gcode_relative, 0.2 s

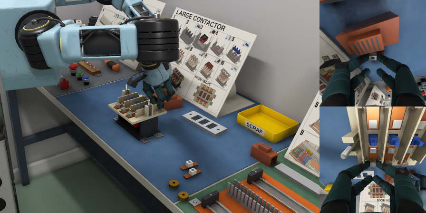R 417 -100 95, 28 8 -96, -30 95 -1, 11, tips 19 -13 131, 19 14 131, -19 8 129, -19 -7 129. L 479 130 30, 1 41 -91, -100 2 0, 16, tips 19 16 131, 19 -16 131, -19 -14 131, -19 17 131. Base. Camera 9 -1178 681, 31 83 -47, 94 -34 3

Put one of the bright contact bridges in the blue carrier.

T1 G91 G1 X-0.1 Y0.1 Z5.9 A0.0 B0.0 C0.0 S15.3
T1 M100 (thumb) 0.0 -1.4 0.1
T1 M100 (index) 0.0 1.5 0.2
T1 M100 (middle) 0.0 1.5 0.0
T1 M100 (ring) 0.0 -1.2 0.0
T2 G91 G1 X0.0 Y0.0 Z0.0 A0.0 B0.0 C0.0 S7.3
T2 M100 (thumb) 0.0 -4.5 0.0
T2 M100 (index) 0.0 4.1 0.0
T2 M100 (middle) 0.0 4.1 0.1
T2 M100 (ring) 0.0 -3.3 0.0
